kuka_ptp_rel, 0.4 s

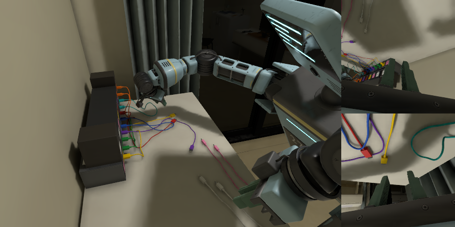R joints 137 54 -115 69 83 -111 146, 506 -559 886, -43 -42 -80, 69 -72 1, 38. L joints 132 48 -61 112 -77 91 -165, 488 159 1092, 30 -41 -86, 80 60 -1, 14. Torso joints 324. Base. Camera 667 344 1433, -19 -81 -56, -97 24 -2

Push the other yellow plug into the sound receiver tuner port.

R: PTP_REL {A1 -1.11, A2 1.88, A3 -1.48, A4 -4.17, A5 11.54, A6 -2.58, A7 19.13}
L: PTP_REL {A1 0.12, A2 0.07, A3 -0.25, A4 0.01, A5 0.05, A6 -0.17, A7 -0.04}
